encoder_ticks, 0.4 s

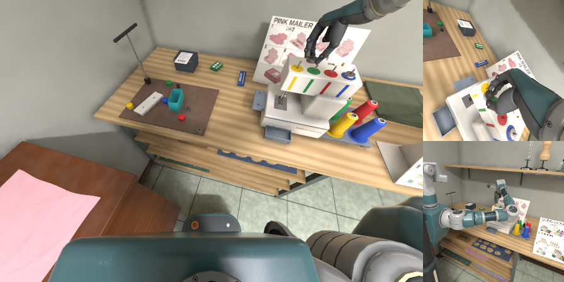R joints 95 68 -66 95 86 -82 12, 561 -316 309, 0 -1 -100, 96 26 0, 19, tips 15 28 125, 24 63 126, 7 60 126, -10 43 56, -22 42 51. Torso joints 636. Base. Head 0 59. Camera 121 -5 542, 52 0 -86, 0 -100 0
3125,2819,1293,3134,3026,1120,2187,19,15,28,125,24,63,126,7,60,126,-10,43,56,-22,42,51,636,0,0,2048,2047,2717

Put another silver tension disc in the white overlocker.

3111,2847,1315,3009,3047,1115,2040,4,16,38,122,22,56,124,6,54,123,-11,43,56,-21,41,51,636,0,0,2048,2048,2717
